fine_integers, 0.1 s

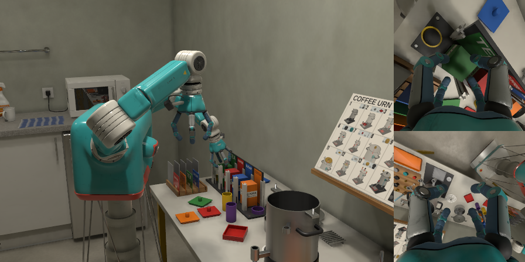R 312 -392 477, 0 0 -100, 0 100 0, 60, tips 0 -37 123, 36 0 123, 0 36 123, -36 0 123. L 445 408 129, 30 11 -95, 89 32 32, 56, tips 0 35 123, 33 0 123, 0 -35 123, -34 0 123. Base. Camera 336 -1559 784, -1 97 -24, 100 0 -2
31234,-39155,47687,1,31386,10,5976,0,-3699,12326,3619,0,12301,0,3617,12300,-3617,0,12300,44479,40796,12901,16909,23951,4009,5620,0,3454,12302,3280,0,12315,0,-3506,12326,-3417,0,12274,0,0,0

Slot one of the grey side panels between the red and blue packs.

31224,-39176,47744,4,31385,11,5954,0,-3666,12357,3651,0,12307,0,3651,12306,-3650,0,12306,42859,40878,16372,17629,23615,3594,3337,0,2210,12305,2043,0,12319,0,-2267,12329,-2278,0,12277,1,0,-1
